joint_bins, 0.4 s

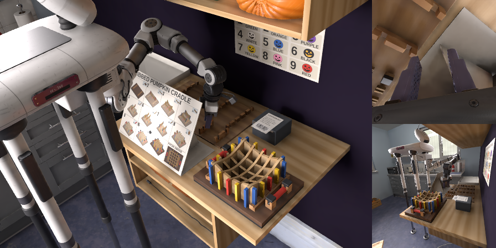R joints -23 106 96 125 72 85 -53, 520 -208 109, -12 17 -98, -72 -69 -3, 36. Torso joints 681. Base. Camera -325 -1027 1034, 52 59 -62, 68 -72 -11

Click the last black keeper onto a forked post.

104 130 127 143 139 139 193 83 128 128 128 128
